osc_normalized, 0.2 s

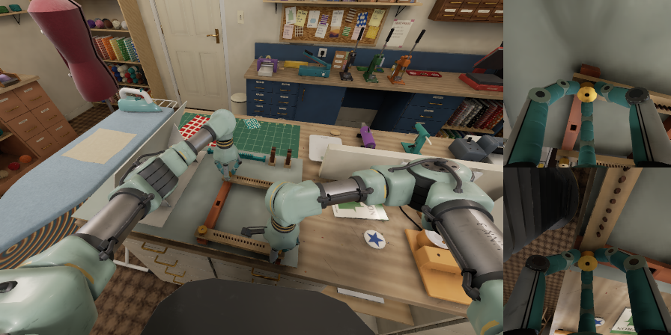R 358 -38 965, -1 0 -100, 95 -32 0, 23, tips 0 -19 146, 18 10 146, -17 10 146. L 640 165 967, -1 0 -100, 60 -80 -1, 23, tips 0 20 146, 18 -10 146, -16 -9 146. Base. Head 7 44. Camera 110 10 1541, 71 8 -70, 11 -99 0

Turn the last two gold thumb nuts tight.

[0.004, 0.001, 0.000, 0.001, -0.011, 0.015, 0.88, 0.000, -0.017, 0.011, 0.030, 0.012, 0.012, -0.021, 0.015, 0.009, 0.004, 0.000, 0.002, 0.001, -0.012, 0.015, 0.89, 0.000, 0.024, 0.008, 0.021, -0.027, 0.019, -0.032, -0.013, 0.013, 0.000, 0.000, 0.000, 0.000, 0.000]
